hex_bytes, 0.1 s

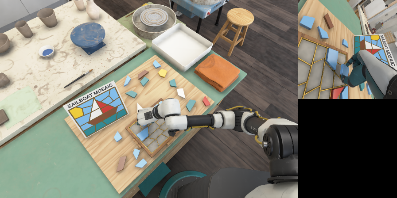R -33 858 346, -10 95 28, -97 -2 -26, 19, tips 16 22 124, 16 68 125, 7 45 62, -10 43 56, -22 42 50. Base. Camera 924, -1 87 49, 100 1 0

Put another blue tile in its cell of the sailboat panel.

80E80A81F7FE7E97DAF51800800800800800800800800800800800800800800800800800800
